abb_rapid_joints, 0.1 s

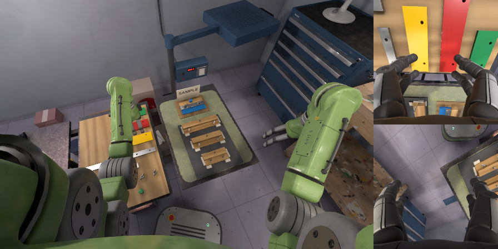R joints 18 -31 96 51 111 158 3, 433 -311 204, 0 0 -100, 0 100 0, 126, tips 18 -74 147, 18 74 147, -18 74 147, -18 -74 147. L joints 18 -5 49 64 54 -139 -116, 490 328 78, -1 -1 -100, 87 48 -1, 68, tips 19 42 147, 18 -42 147, -18 -43 146, -18 42 146. Torso joints 748. Base. Camera 101 12 780, 52 9 -85, 17 -99 0
T_ROB_R: MoveAbsJ [17.9,-31.3,96.4,51.4,111.0,158.3,3.1], vmax, fine, tool0;
T_ROB_R: g_MoveTo 126.1;
T_ROB_R: Set_thumb [18.4,-73.8,146.7];
T_ROB_R: Set_index [18.4,73.7,146.7];
T_ROB_R: Set_middle [-18.4,73.7,146.7];
T_ROB_R: Set_ring [-18.4,-73.7,146.7];
T_ROB_L: MoveAbsJ [17.9,-4.7,48.7,64.1,53.6,-139.0,-115.6], vmax, fine, tool0;
T_ROB_L: g_MoveTo 68.2;
T_ROB_L: Set_thumb [18.9,41.8,147.0];
T_ROB_L: Set_index [18.4,-42.4,146.8];
T_ROB_L: Set_middle [-18.4,-42.5,146.4];
T_ROB_L: Set_ring [-18.4,41.8,146.3];
Set_torso [747.8];
Set_base [0.0,0.0,0.0];

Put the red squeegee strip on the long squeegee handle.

T_ROB_L: MoveAbsJ [22.1,0.8,43.4,62.0,50.3,-134.9,-122.8], vmax, fine, tool0;
T_ROB_L: g_MoveTo 69.2;
T_ROB_L: Set_thumb [18.9,41.5,146.9];
T_ROB_L: Set_index [18.4,-43.5,146.7];
T_ROB_L: Set_middle [-18.4,-42.8,146.4];
T_ROB_L: Set_ring [-18.4,41.5,146.3];
Set_base [-0.1,-0.1,0.0];
